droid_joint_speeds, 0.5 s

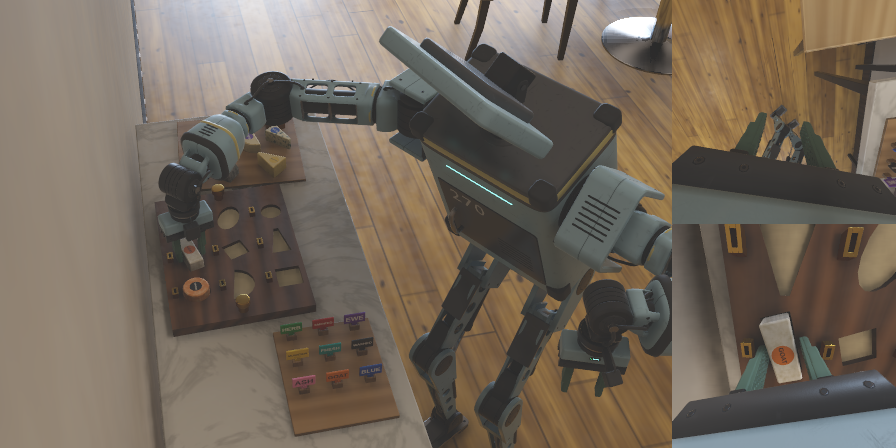R joints 110 61 -96 75 -90 81 119, 546 -486 38, 0 0 -100, -96 27 0, 44. L joints -30 92 70 132 101 -101 -98, 328 392 182, 0 0 -100, 59 -80 0, 48. Torso joints 429. Base. Camera 1306 750 1441, -52 -52 -68, -72 70 1

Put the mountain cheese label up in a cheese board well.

[0.14, 0.54, 0.10, 0.59, -0.02, 0.24, -0.86, 0.40, 0.00, 0.00, 0.00, 0.00, 0.00, 0.00, 0.00, 0.56, 0.000, 0.000, 0.000, 0.000]
